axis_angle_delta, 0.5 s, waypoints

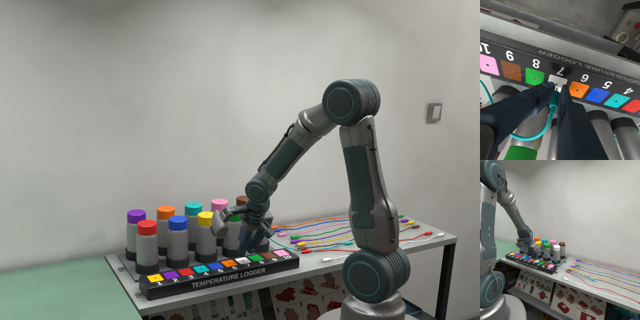R 490 7 81, 36 -9 -93, 24 97 0, 11. Base. Camera -544 979 691, 72 -66 -22, -67 -74 3

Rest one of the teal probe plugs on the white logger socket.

position: 0.4 -0.3 -0.9; gripper: 0.0
base: 0.0 0.0 0.0
